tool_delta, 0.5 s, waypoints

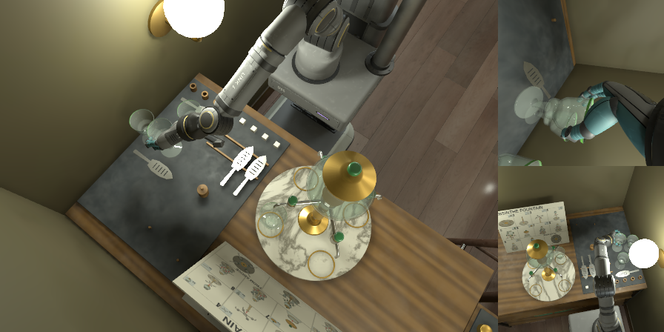R -236 883 414, -43 71 56, -79 0 -61, 54, tips 13 5 105, 20 71 106, 6 72 105. Base. Camera 1044, 0 94 34, 100 0 0

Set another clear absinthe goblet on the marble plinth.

R449532368508509504485t499521498i499492500m499486497 B500500500
